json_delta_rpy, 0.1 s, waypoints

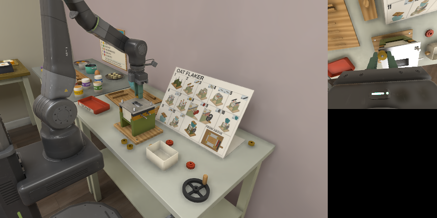R 434 -5 1019, 0 0 -100, -10 -99 0, 27. Base. Camera -84 -776 1431, 59 66 -47, 76 -66 2

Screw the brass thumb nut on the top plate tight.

{"arm": {"position": {"x": -1.1, "y": -0.5, "z": 0.6}, "rotation": {"roll": 0.0, "pitch": 0.0, "yaw": -29.5}, "grip": 0.16}, "base": {"forward": -0.1, "left": 0.0, "turn_left": 0.0}}
